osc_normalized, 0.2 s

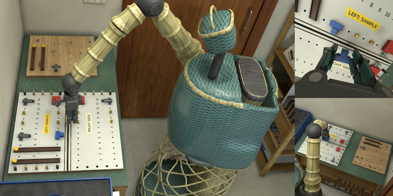R 673 68 99, 1 0 -100, 27 -96 0, 45. Base. Camera 479 1203 1472, -9 -69 -72, -99 -1 14

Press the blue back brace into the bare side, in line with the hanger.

[-0.108, 0.222, -0.057, -0.011, -0.007, -0.135, 0.37, 0.000, 0.000, 0.000]
